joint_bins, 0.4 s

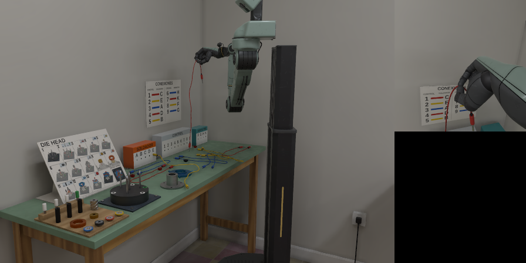R joints 82 43 137 58 -103 35, 370 -405 621, 75 5 -66, 49 -72 50, 0, tips 23 47 129, 25 62 131, 8 53 79, -14 50 70. Torso joints 778. Base. Camera 193 1939 586, 7 -98 -18, -100 -7 0

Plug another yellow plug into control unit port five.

128 128 128 128 128 128 0 128 128 128 128 128 128 128 128 128 128 128 128 128 128 128 128
